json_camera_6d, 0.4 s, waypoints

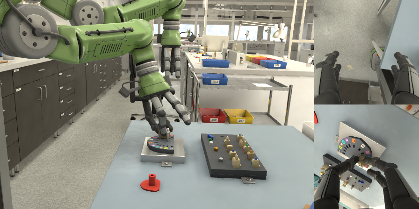R 21 64 793, 29 96 3, -39 9 92, 9, tips 18 -24 147, 18 1 141, -18 8 146, -18 -99 132. L 46 -120 1099, -2 97 24, 9 24 -97, 126, tips 18 74 147, 18 -74 147, -18 -74 147, -18 74 147. Base. Camera 298, 2 -97 -24
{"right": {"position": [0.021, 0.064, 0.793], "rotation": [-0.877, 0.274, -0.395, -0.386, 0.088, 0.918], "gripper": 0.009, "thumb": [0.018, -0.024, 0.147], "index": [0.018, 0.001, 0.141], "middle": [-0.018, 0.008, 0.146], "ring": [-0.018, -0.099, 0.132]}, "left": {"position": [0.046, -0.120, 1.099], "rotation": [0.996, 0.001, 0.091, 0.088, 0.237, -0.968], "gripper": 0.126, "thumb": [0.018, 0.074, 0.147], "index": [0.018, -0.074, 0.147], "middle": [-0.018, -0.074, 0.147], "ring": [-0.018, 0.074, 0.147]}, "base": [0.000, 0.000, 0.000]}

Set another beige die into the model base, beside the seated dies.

{"right": {"position": [0.021, 0.066, 0.794], "rotation": [-0.875, 0.279, -0.395, -0.383, 0.100, 0.918], "gripper": 0.000, "thumb": [0.018, -0.023, 0.145], "index": [0.018, -0.003, 0.139], "middle": [-0.018, 0.008, 0.146], "ring": [-0.018, -0.099, 0.132]}, "left": {"position": [0.046, -0.120, 1.099], "rotation": [0.996, 0.001, 0.091, 0.088, 0.237, -0.967], "gripper": 0.126, "thumb": [0.018, 0.074, 0.147], "index": [0.018, -0.074, 0.147], "middle": [-0.018, -0.074, 0.147], "ring": [-0.018, 0.074, 0.147]}, "base": [0.000, 0.000, 0.000]}
